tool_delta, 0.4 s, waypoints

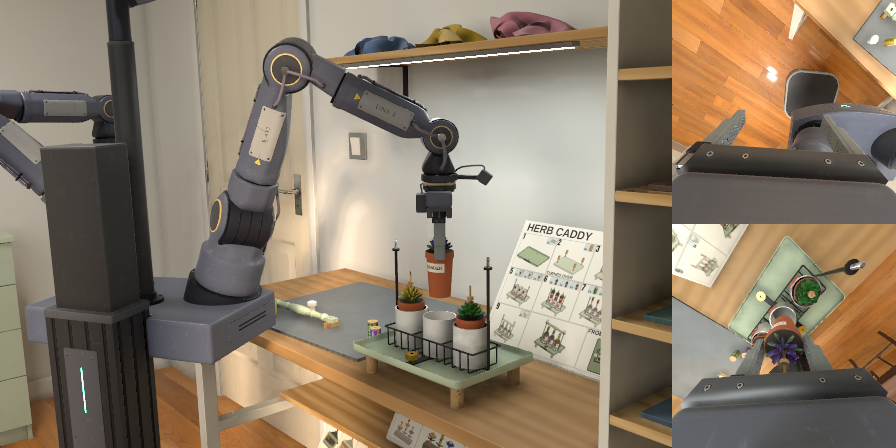R 192 301 1411, -1 100 0, -14 0 -99, 55. L -572 226 1833, 0 100 0, 92 0 -39, 110. Base. Camera 564, -1 17 99, 100 4 0

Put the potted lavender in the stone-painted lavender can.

R499498565500500500494 L500500500500500500500 B500500500
